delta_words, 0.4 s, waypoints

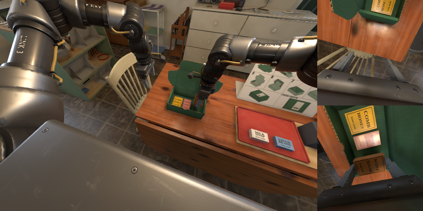R 230 471 378, 0 100 1, 34 -1 94, 79. L -50 408 474, 13 99 9, -33 13 -93, 87. Base. Head 20 55. Camera 1319, 0 81 58, 100 0 0

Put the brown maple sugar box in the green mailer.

R down 20 near 1 close 6 L right 0 B500500500
